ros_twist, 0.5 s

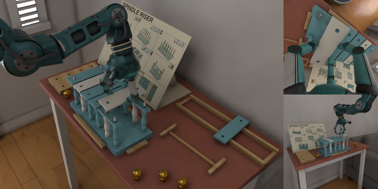R 517 34 175, -2 20 -98, -10 97 20, 51, tips 0 -45 153, 24 14 153, -24 14 153. Base. Camera 161 -638 763, 43 66 -62, 84 -54 1

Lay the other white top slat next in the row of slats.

twist: {linear: {x: -0.008, y: 0.007, z: -0.031}, angular: {x: 0.01, y: 0.00, z: -0.01}}
gripper: {position: 0.036}
thumb: {thumb_x: 0.000, thumb_y: 0.000, thumb_z: 0.000}
index: {index_x: 0.000, index_y: 0.000, index_z: 0.000}
middle: {middle_x: 0.000, middle_y: 0.000, middle_z: 0.000}
cmd_vel: {linear: {x: 0.000, y: 0.000}, angular: {z: 0.000}}
